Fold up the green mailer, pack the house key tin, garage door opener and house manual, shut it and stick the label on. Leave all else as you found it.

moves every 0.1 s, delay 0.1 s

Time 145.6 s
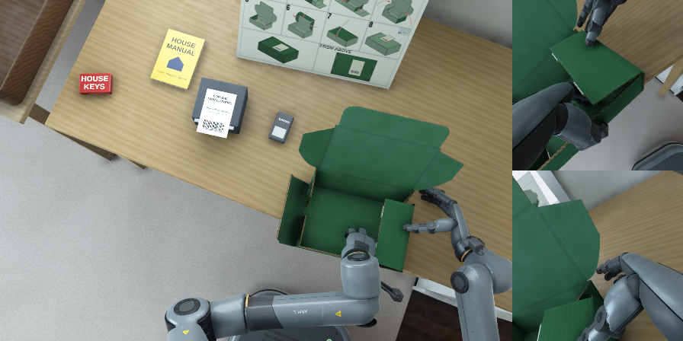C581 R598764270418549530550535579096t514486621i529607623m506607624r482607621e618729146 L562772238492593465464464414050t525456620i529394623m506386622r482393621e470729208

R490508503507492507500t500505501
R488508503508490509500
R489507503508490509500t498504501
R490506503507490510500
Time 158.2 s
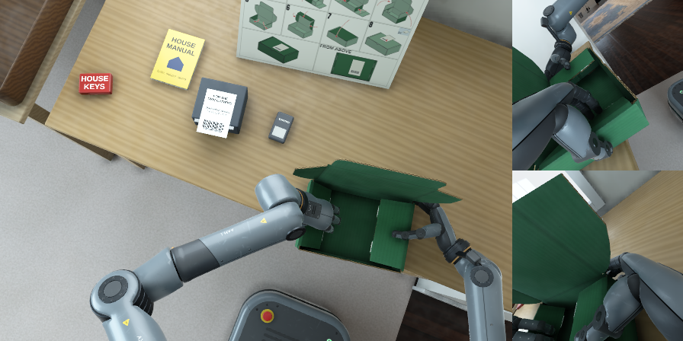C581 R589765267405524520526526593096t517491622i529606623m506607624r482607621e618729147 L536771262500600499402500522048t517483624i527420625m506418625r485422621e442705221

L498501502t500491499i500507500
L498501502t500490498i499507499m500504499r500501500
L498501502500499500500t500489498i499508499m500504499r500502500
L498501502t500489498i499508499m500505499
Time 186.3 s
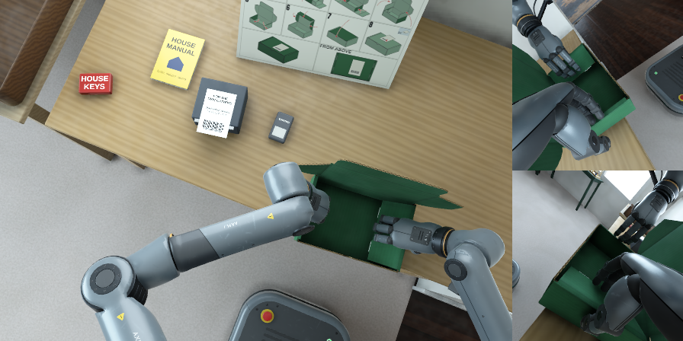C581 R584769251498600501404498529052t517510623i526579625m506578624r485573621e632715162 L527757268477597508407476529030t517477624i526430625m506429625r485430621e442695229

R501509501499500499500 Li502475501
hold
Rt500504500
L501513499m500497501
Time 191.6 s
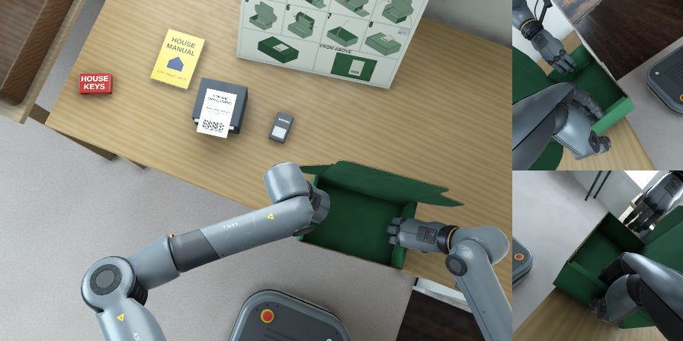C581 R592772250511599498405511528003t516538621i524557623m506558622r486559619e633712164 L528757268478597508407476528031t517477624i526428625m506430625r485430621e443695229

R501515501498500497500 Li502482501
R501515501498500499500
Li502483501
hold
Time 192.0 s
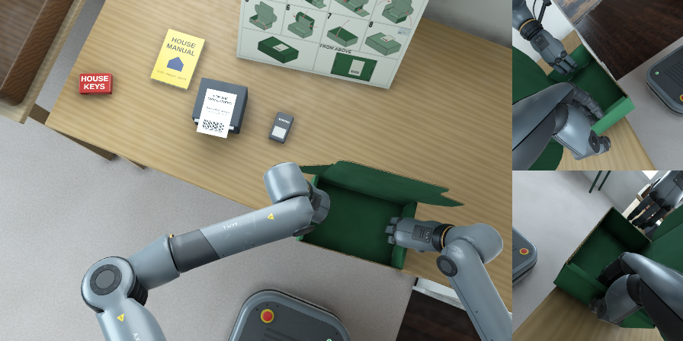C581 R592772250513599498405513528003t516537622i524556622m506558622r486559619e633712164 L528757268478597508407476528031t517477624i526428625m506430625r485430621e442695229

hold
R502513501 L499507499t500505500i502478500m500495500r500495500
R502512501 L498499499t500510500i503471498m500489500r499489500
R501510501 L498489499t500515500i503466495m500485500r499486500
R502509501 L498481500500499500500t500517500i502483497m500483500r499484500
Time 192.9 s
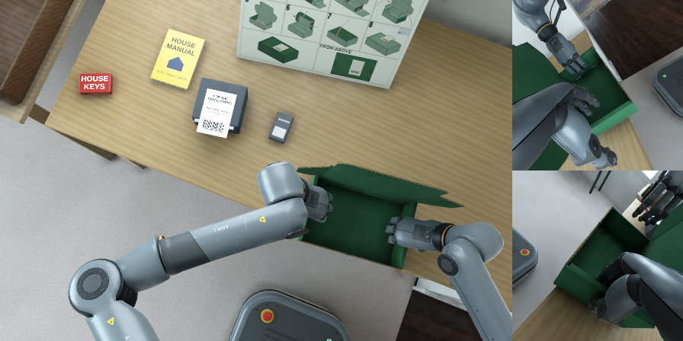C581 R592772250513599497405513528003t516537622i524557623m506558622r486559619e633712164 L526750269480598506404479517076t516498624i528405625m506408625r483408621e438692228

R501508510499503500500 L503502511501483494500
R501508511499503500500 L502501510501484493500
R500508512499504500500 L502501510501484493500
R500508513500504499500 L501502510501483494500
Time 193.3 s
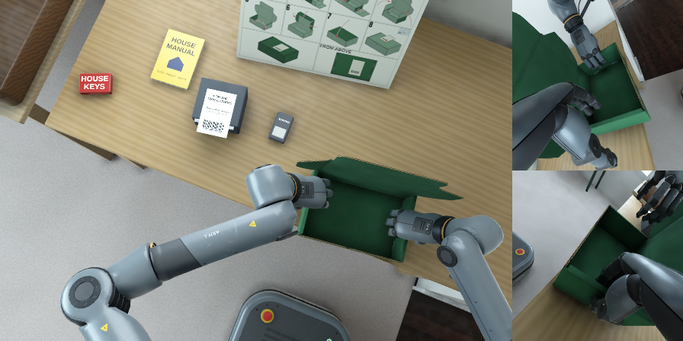C581 R592772255512599496406513531003t516537622i524556623m506558623r486560619e631712167 L527749273489599503401489491075t516499624i528407625m506408625r483407621e435693224

R500508513500504499500 L502502510501483494500
R500508513499504500500 L502502510501484494500
R501508511499503500500 L502502510501484493500
R501508509 L501502510501483493500
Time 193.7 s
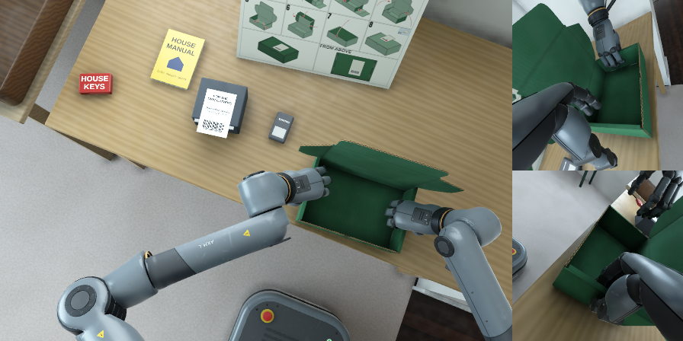C581 R592772260512599496408513536003t516537622i524556623m506558623r486560619e629711171 L528749277498600503406499467075t516499624i528407625m506408625r483407621e433695220

R501508507499502499500 L501502509501483494500
R500508505 L502501509501485494500
L502502506501491497500
R501508501500501500500 L501503503501497499500
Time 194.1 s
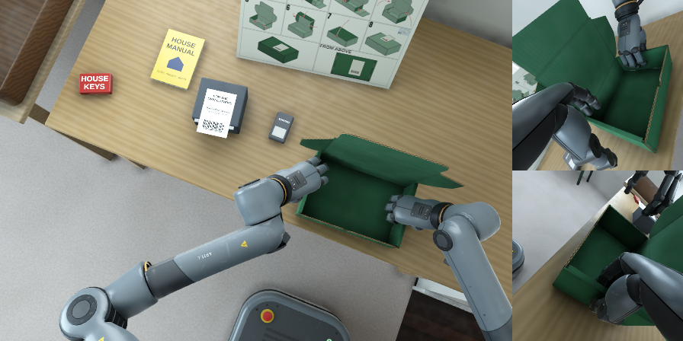C581 R591772263513599495408513538003t516537622i524556623m506558623r486560619e627711173 L529748280507600505416508446075t516499624i528407625m506408625r483407621e432700215

hold
hold
R500508501 L500502502
R501508501
R501502501500500500500 L501502502
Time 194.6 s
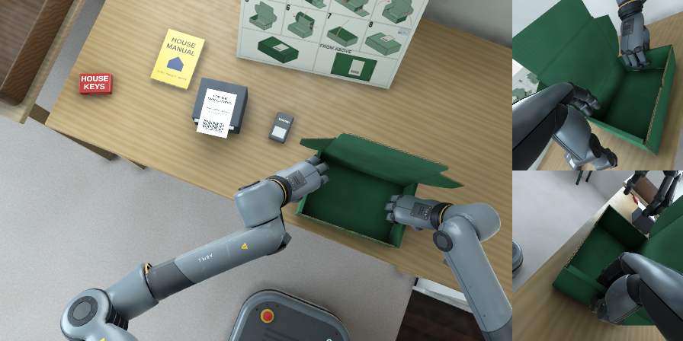C581 R591772263512599496409513538003t516537622i524556622m506558623r486560619e628711173 L529749280507600506417509445075t516499624i528407625m506408625r483407621e432701214

hold
hold
hold
hold
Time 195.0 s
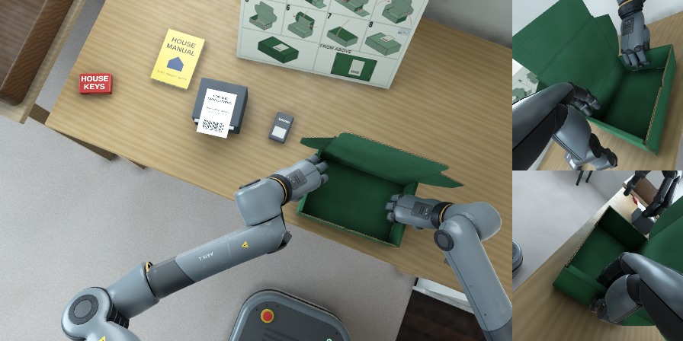C581 R592772263512599496408513538004t516537622i524556623m506558623r486560620e628711173 L529749281507600505417509445075t516499624i528407625m506408625r483407621e432701214

R500501500500500500500
hold
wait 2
Rt506527488i499488495m500493497
Rt502511496i500495498m500497499r500499500
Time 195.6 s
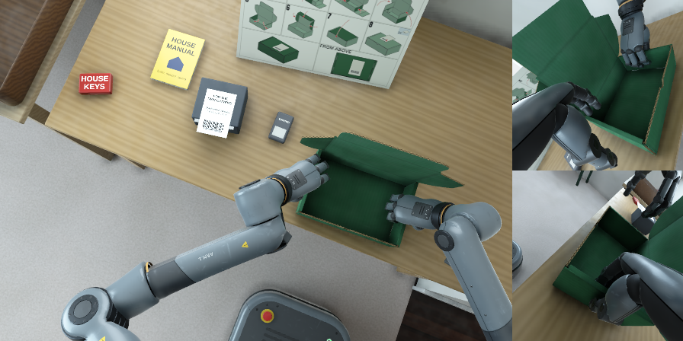C581 R592772263512599496408512538004t516537622i524557623m506558623r486560620e628711173 L529749281507600505417509445075t516499624i528407625m506408625r483407621e432701214

Rt500499500i500501500m500501500r500501500
Ri500501500
Rt500499500i500502500m500502500r500502500
Rt500499499i500502500m500502500r500503500
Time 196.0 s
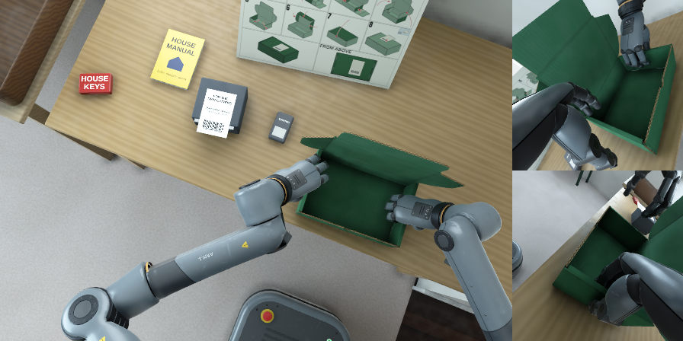C581 R592772263512599496408512538008t516534622i525558623m506560623r486561620e628711173 L529749281507600505417509445075t516499624i528407625m506408625r483407621e432701214

Rt500494499i501506500m500506500r499506500
Rt501486501i501514501m500512501r499511501
Rm500511501r499511501
Ri501508501m500508501r499506501
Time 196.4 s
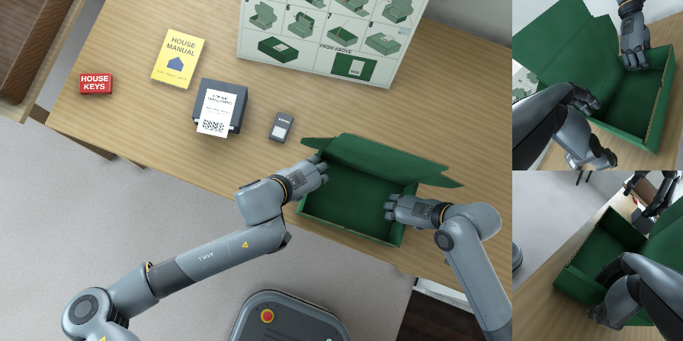C581 R592772263512599496408513538031t516523623i526571624m506571624r485572621e628711173 L529749281507600505417509445075t516499624i528407625m506408625r483407621e432701214

Ri500503501r500502500
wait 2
Rr500501500
hold
R500498500499501499500
R500493499
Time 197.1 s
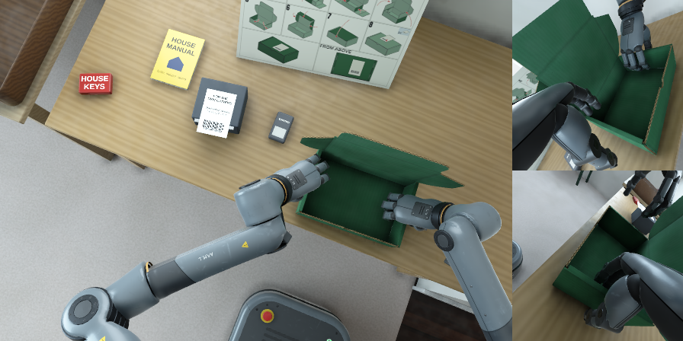C581 R592771263512599496408513538037t516520623i526574625m506574624r485574621e628711173 L529749281507600505417509445075t516499624i528407625m506408625r483407621e432701214

R500484499499500500500
R500476498
R501473496501502502500
R502475492502505503500
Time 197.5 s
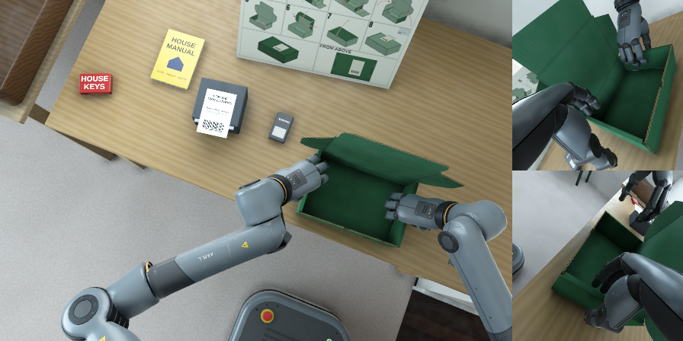C581 R592763262512599495409513539037t516520623i526574625m506574624r485574621e631709172 L529749281507600505417509445075t516499624i528407625m506408625r483407621e432701214

R504481489504509506500
R505487486505513509500
R506491484505515510500
R506491483506515509500
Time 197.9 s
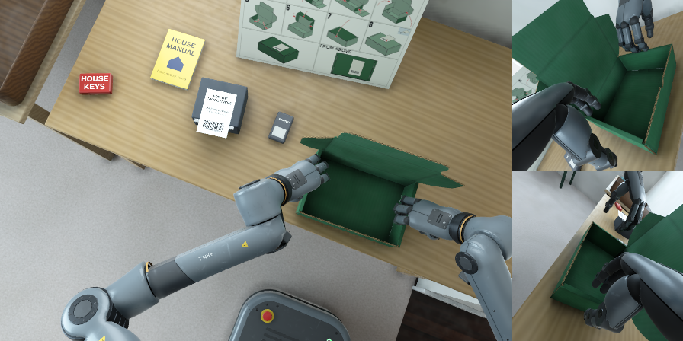C581 R593755257502600500415501553037t516520623i526574625m506574624r485574621e636712159 L529749281507600505417509445075t516499624i528407625m506408625r483407621e432701214

R504492481505515507500
R501493480504516506500
R498495478503517504500
R497496476503518502500
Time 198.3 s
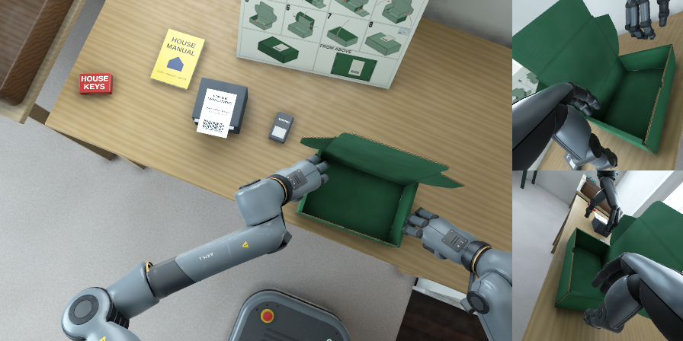C581 R594751249492599509431488571037t516520623i526574625m506574624r485574621e637716142 L529749281507600505417509445075t516499624i528407625m506408625r483407621e432701214

R496496475502518501500
R495497474502518501500
R495497475502518502500
R496497476502517502500
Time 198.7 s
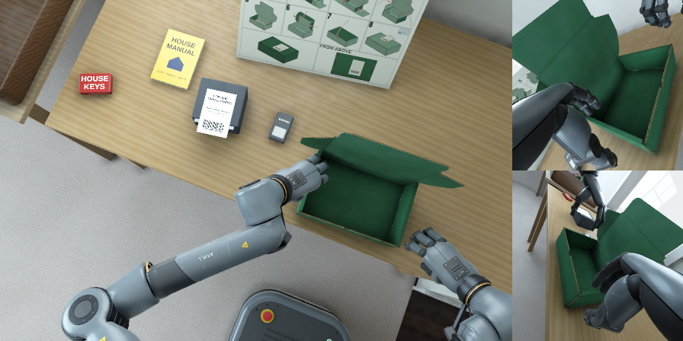C581 R592749240493599514450485585037t516520623i526574625m506574624r485574621e633719129 L529749281507600505417509445075t516499624i528407625m506408625r483407621e432701214

R498498485501511501500
R499501495
hold
hold
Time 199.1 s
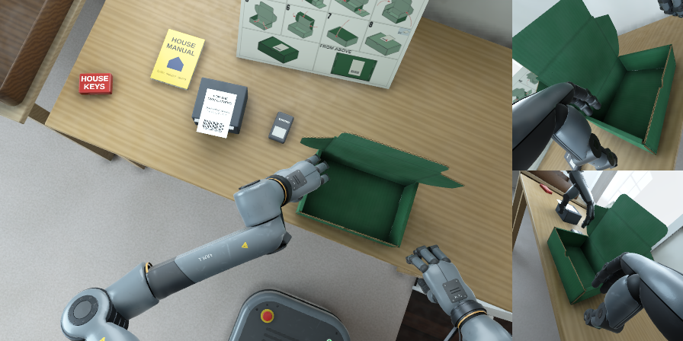C581 R591747233493598517466482592037t516520623i526574625m506574624r485574621e627722119 L529749281507600505417509445075t516499624i528407625m506408625r483407621e432701214

R500501500
hold
R500500499
R500500498
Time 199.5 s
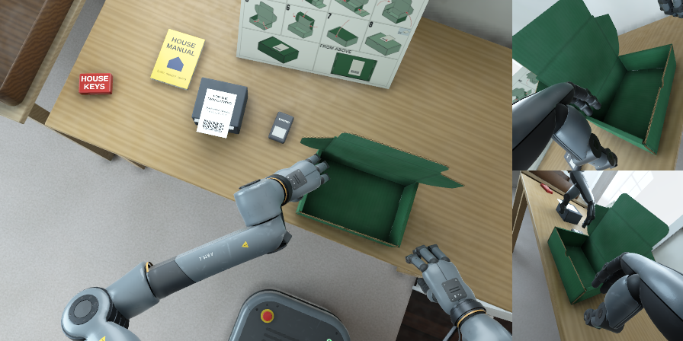C581 R591747233493598517465482592037t516520623i526574625m506574624r485574621e627722119 L529749281507600505417509445075t516499624i528407625m506408625r483407621e432701214

R499500498
hold
hold
hold
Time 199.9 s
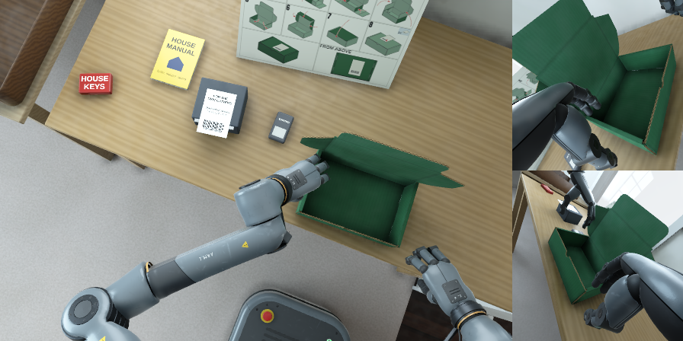C581 R591747233493598517465482592037t516520623i526574625m506574624r485574621e627722119 L529749281507600505417509445075t516499624i528407625m506408625r483407621e432701214

B500500501
B500500505
B500500513
B500500524
L499501500 B500500534
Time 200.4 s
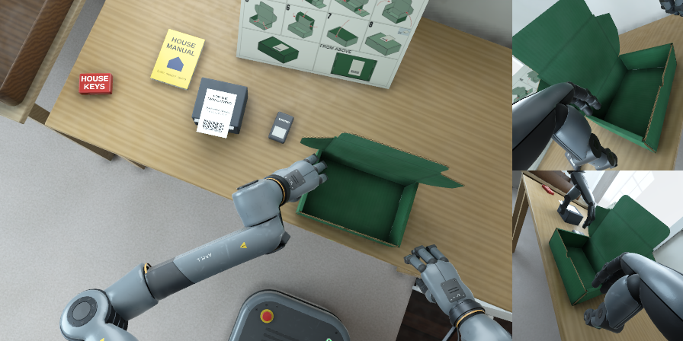C581 R589747234493598516463482591037t516520623i526574625m506574624r485574621e628722122 L526749281506600506418508443075t516499624i528407625m506408625r483407621e430701211

L498501500 B500500543
R499501500 B500500550
L499501500500499500500 B500500556
B500500562
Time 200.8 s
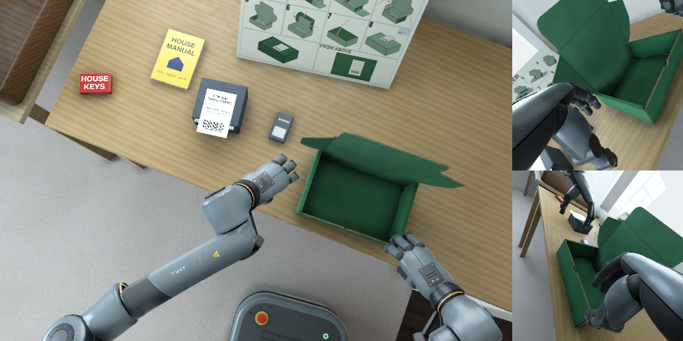C581 R577747240491598515453482586037t516520623i526574625m506574624r485574621e629722132 L509749280506600506425508434075t516499624i528407625m506408625r483407621e423701200

B500500569
R499501500 B500500574
L499501499 B500500577
B500500580
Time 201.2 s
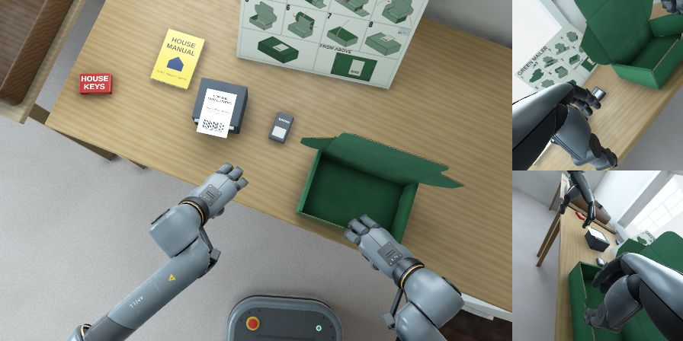C581 R555747248488598513437482575037t516520623i526574625m506574624r485574621e628722153 L481749273504600507441508420075t516499624i528407625m506408625r483407621e412701178

B500500582
R500500500 L500501500 B500500583
B500500581
B500500578
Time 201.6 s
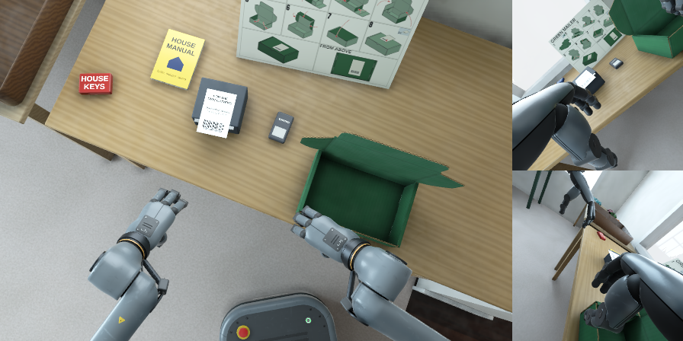C581 R528747252485598510420482558037t516520623i526574625m506574624r485574621e621722177 L449749258502600508462508408075t516499624i528407625m506408625r483407621e406701148

B500500575
B500500572
B500500566
B500500560
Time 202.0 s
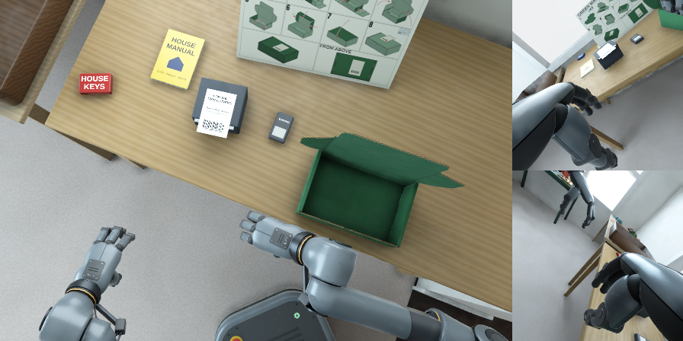C581 R499747249483598506408482536037t516520623i526574625m506574624r485574621e607722202 L422749235500600508486508401075t516499624i528407625m506408625r483407621e408701115

L501501501 B500500552
B500500544
R501502501 B500500536
B500500527
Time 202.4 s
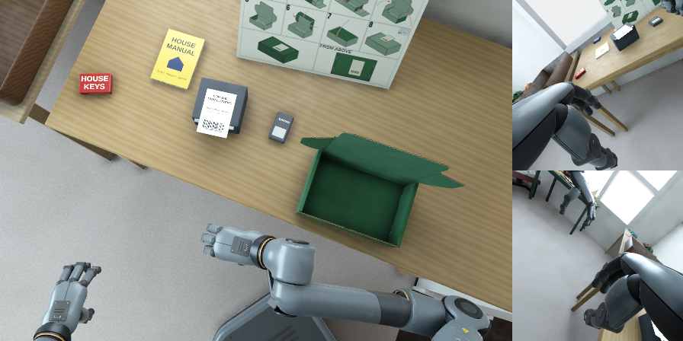C581 R484747243483598504404482523037t516520623i526574625m506574624r485574621e599722211 L409749219499600508500508400075t516499624i528407625m506408625r483407621e411701101

R501501500 B500500518
R502501500 L501501501500501500500 B500500508
B504500500
B513500494
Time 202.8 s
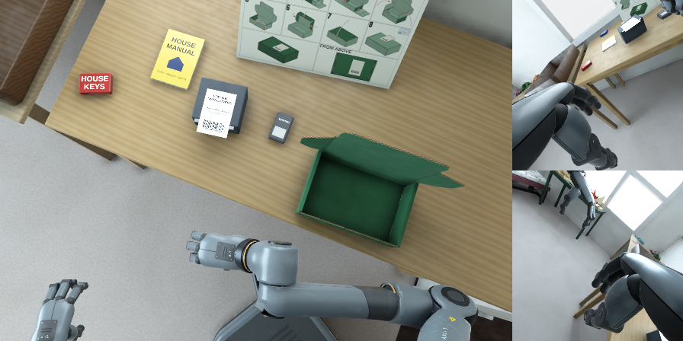C581 R478747241482598503403482517037t516520623i526574625m506574624r485574621e595722215 L405749212499600509506509401075t516499624i528407625m506408625r483407621e414701094

B524500488
B534499483
B544499478
L500502503 B553499476
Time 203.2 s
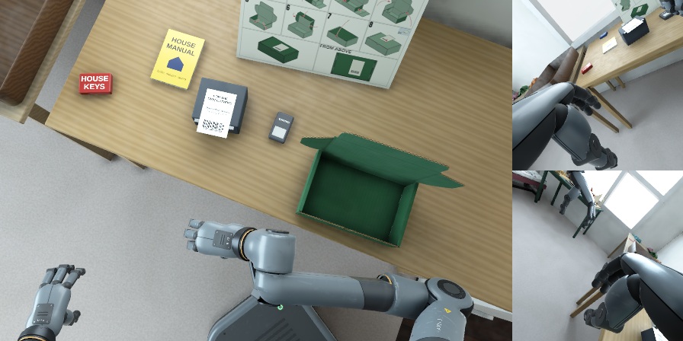C581 R476747249482598504404482520037t516520623i526574625m506574624r485574621e591722220 L402748223499600509502509400075t516499624i528407625m506408625r483407621e406701105

R500502502500500500500 B559499475
B562498472
B565498470
B566498471
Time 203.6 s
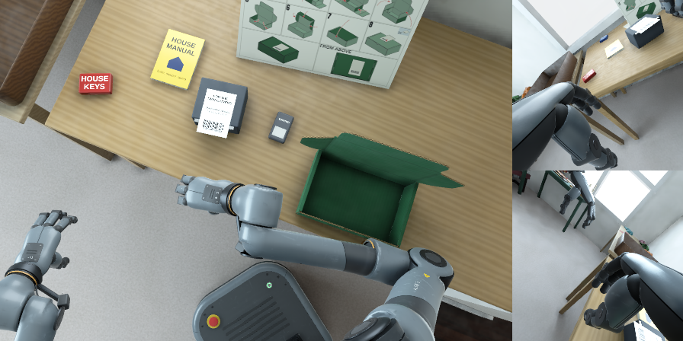C581 R470747274483598505405482527037t516520623i526574625m506574624r485574621e583722235 L394749253500600509494509401075t516499624i528407625m506408625r483407621e390701135

B564498473
B560498474
B554499476
R501500498 B547499480
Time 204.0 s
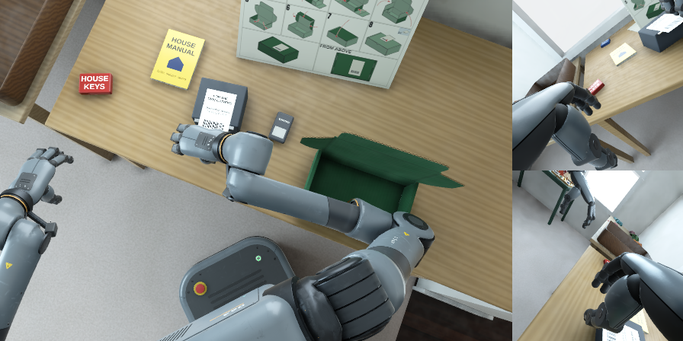C581 R465747304483598506409482536037t516520623i526574625m506574624r485574621e573722256 L388749291501600508485508402075t516499624i528407625m506408625r483407621e371701178

B538499483
L500500498 B529499487
R500500498 B517500493
B506500499
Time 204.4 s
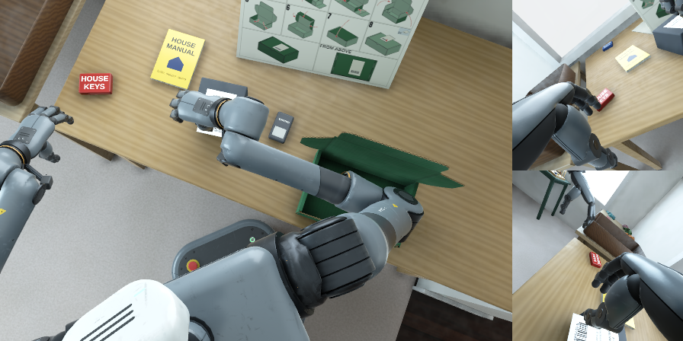C581 R464747318484598507410482541037t516520623i526574625m506574624r485574621e571722263 L386749309501600508480508402075t516499624i528407625m506408625r483407621e365701193

hold
hold
hold
hold
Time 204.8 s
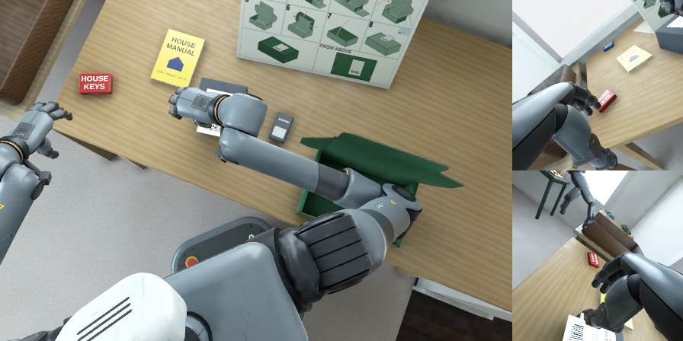C581 R463747319484598507410482540037t516520623i526574625m506574624r485574621e570722265 L386749309501600509480509402075t516499624i528407625m506408625r483407621e364701194

hold
hold
hold
hold
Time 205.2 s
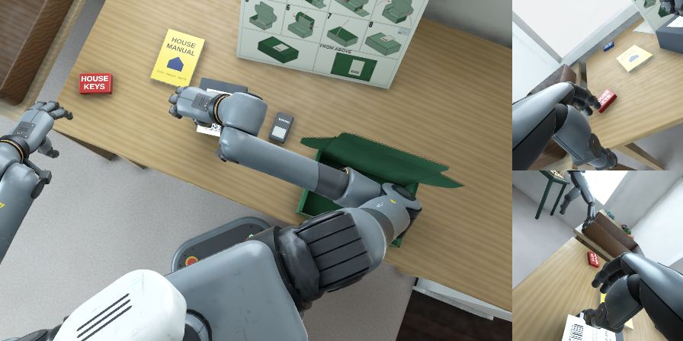C581 R463747319484598507410482541037t516520623i526574625m506574624r485574621e570722264 L386749310501600508480508402075t516499624i528407625m506408625r483407621e364701194

Re490510490
Re479519479
Re475520476
R500501499e473518477
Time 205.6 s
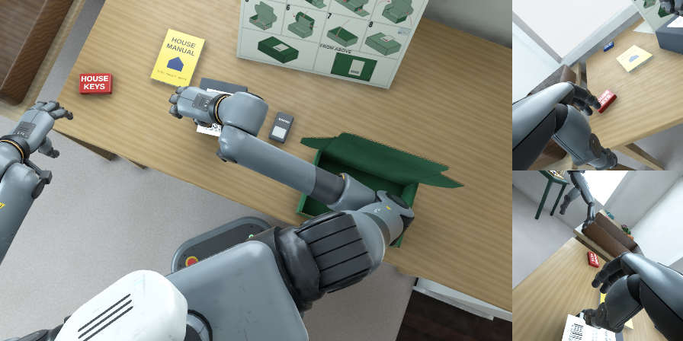C581 R464747320483598507410482541037t516520623i526574625m506574624r485574621e566726260 L386749310501600508480508402075t516499624i528407625m506408625r483407621e364701194

Re471517476
Re469514477
R500502500e467512478
Re471509482
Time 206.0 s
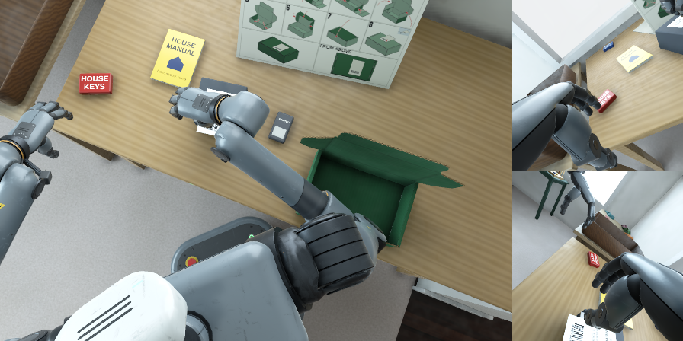C581 R464747319483598507410482541037t516520623i526574625m506574624r485574621e553733249 L386749310501600508480508402075t516499624i528407625m506408625r483407621e364701194

hold
hold
hold
R500500500 L500500500
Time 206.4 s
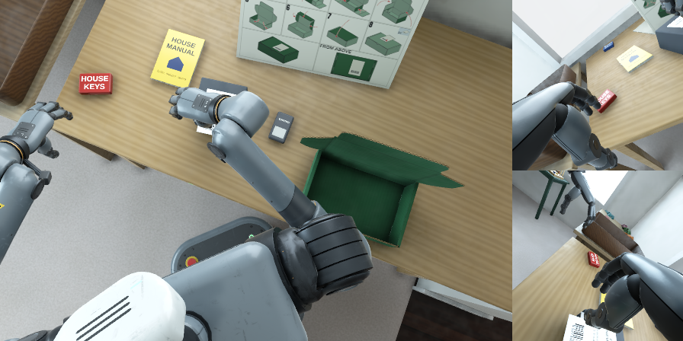C581 R463747319484598507410482541037t516520623i526574625m506574624r485574621e546735244 L386749310501600508480509402075t516499624i528407625m506408625r483407621e364701194

R500494500e498494501 L500495500e499492500
R500486500e498486500 L500487500e499484500
R500480500e498480502 L500479500e499478500
R500476499e499480504 L500475500e498476500
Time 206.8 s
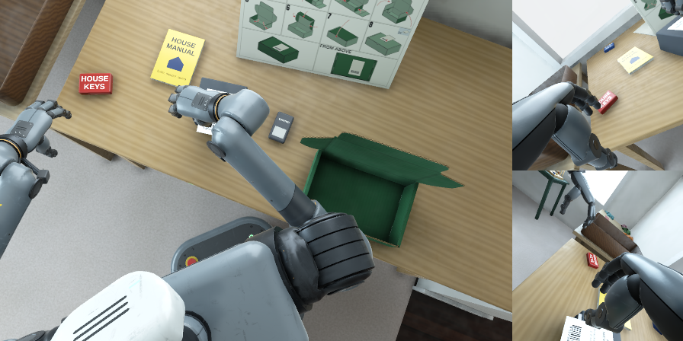C581 R463744320484598507410482541037t516520623i526574625m506574624r485574621e546732244 L386746310501600508480509402075t516499624i528407625m506408625r483407621e364698194

R500477500e499480503 L500478500e498477500
R500481500e499480502 L500481500e499478500
R500482500e500480501 L501482500e499478500
R500481500e500480502 L501481500e499478500
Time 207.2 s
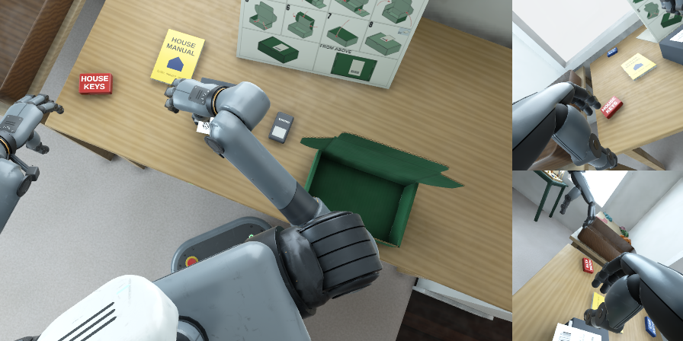C581 R464733319484598508410482541037t516520623i526574625m506574624r485574621e546724244 L386735310501600508480508402075t516499624i528407625m506408625r483407621e364689194

R500481500e499480502 L500481500e499479500
R500485500e500480500 L500485500e500480500
R500493500e500484498 L500492500e501486500
hold
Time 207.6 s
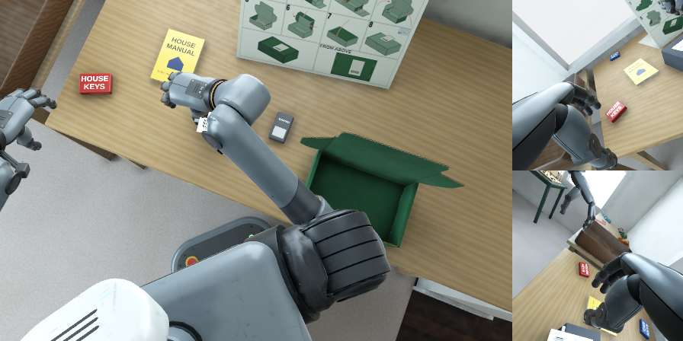C581 R463725319484598507410482541037t516520623i526574625m506574624r485574621e546715244 L386727310501600508480508402075t516499624i528407625m506408625r483407621e364680194

R500501500
L500501500
hold
hold
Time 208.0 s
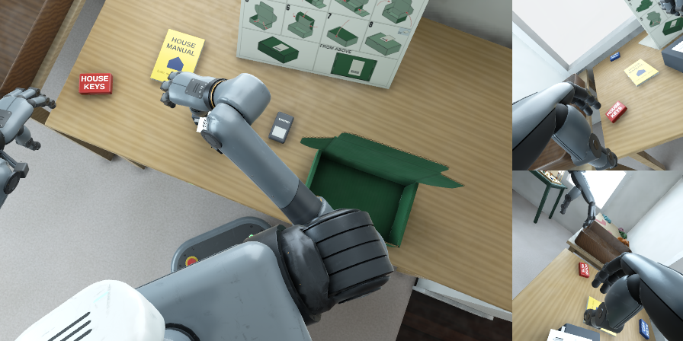C581 R463725319484598507410482541037t516520623i526574625m506574624r485574621e546713243 L386726310501600508480508402075t516499624i528407625m506408625r483407621e365679194

Rt500497501i500504500m500501500
Rt500483502i502520499m500512501r500505501
Rt500466498i504537493m500529498r499516500
Rt500456488i504543486m500544489r497536494
Rt501462483i504536483m500540485r496545486
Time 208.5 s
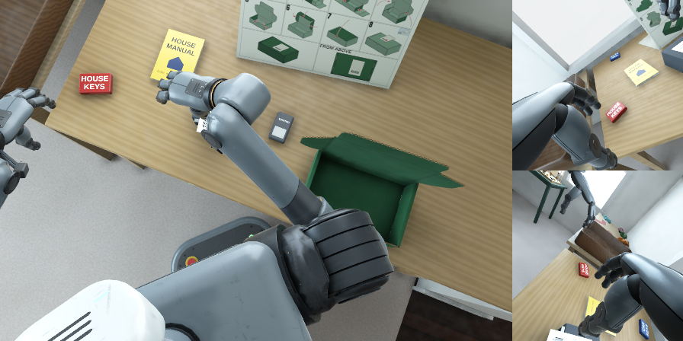C581 R463725319484598507410482541096t516488622i529609619m506602622r483592621e546713243 L386726310501600508480508402075t516499624i528407625m506408625r483407621e364679194

Rt501476485
Rt500485490m500514491r498517491
Rr499510493
Ri500501499
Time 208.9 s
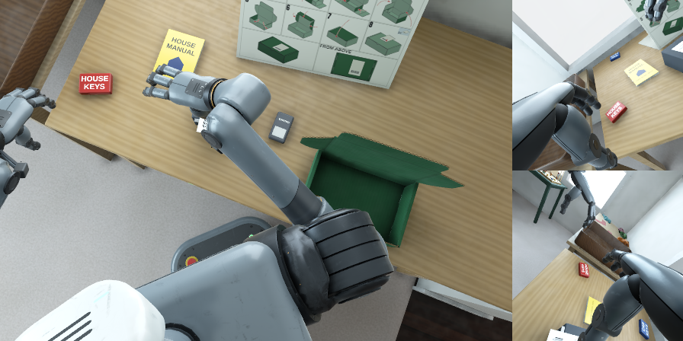C581 R463725319484598508410482541096t517466609i532629607m506630608r480627607e546713243 L386726310501600508480508402075t516499624i528407625m506408625r483407621e364679194

R500502501t500500501i500497502m500498502r500499502 L500502501
R495510514499499499500t500509508i499492507m500492507r501491508 L503510512499498500500
R490521529499498498500t500510507i499489509m500489509r501489509 L506519525499496500500
R488527539499498497500t500507504i499495504m500496504r500496503 L508524533498495500500
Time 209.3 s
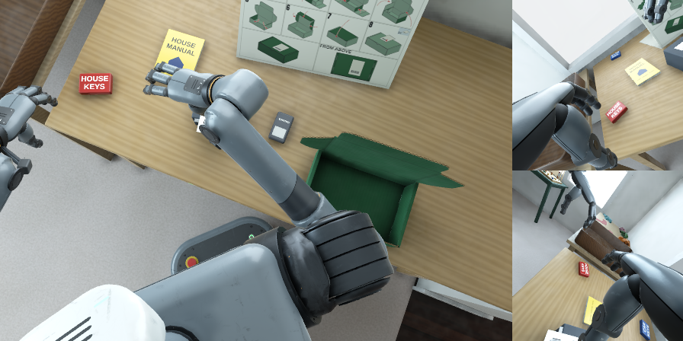C581 R461729325485599506410484539096t517471614i531623613m506624614r480622612e544713249 L387730315501600508483508402075t516499624i528407625m506408625r483407621e367683200

R488527541499498497500t500509504i500498500m500500499r500497502 L509525534498495500500
R487526538499498497500t500498499i500498501m500499501 L509524532498495500500
R487525536499497497500t500502502i500499501m500499501r500498502 L508523530499495501500
R487525536499497498500t499510504i500492504m500494502 L508522530499495501500
